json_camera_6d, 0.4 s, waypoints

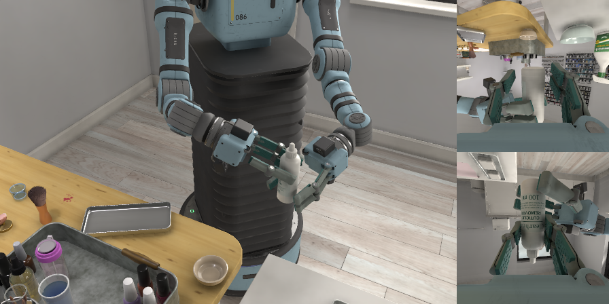R 120 34 864, 89 45 -4, 31 -55 77, 37. L 121 80 898, -74 57 -36, 65 44 -62, 66. Camera 721, 0 -81 -58
{"right": {"position": [0.120, 0.034, 0.864], "rotation": [-0.325, 0.702, 0.633, 0.311, -0.553, 0.773], "gripper": 0.037}, "left": {"position": [0.121, 0.080, 0.898], "rotation": [0.195, 0.692, 0.696, 0.645, 0.444, -0.622], "gripper": 0.066}}

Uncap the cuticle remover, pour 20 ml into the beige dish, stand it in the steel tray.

{"right": {"position": [0.120, 0.034, 0.864], "rotation": [-0.328, 0.700, 0.634, 0.312, -0.554, 0.772], "gripper": 0.026}, "left": {"position": [0.121, 0.080, 0.897], "rotation": [0.196, 0.691, 0.696, 0.646, 0.443, -0.622], "gripper": 0.027}}
